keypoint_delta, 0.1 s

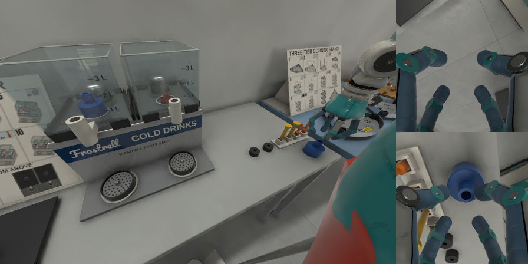R 408 277 325, -1 100 0, -58 -1 -82, 38, tips 0 -26 123, 26 0 123, 0 25 123, -26 0 123. L -458 161 -195, -1 100 1, 79 0 62, 45, tips 0 30 123, 29 0 123, 0 -29 123, -29 0 123. Base. Head -38 40. Camera 1104, 0 64 77, 100 0 0

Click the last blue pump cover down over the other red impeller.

R500508499504500504498501497t500500500i500500500m500500500r500500500 L500500500503500503496500497i501500500m500499500r499500500 B500500500
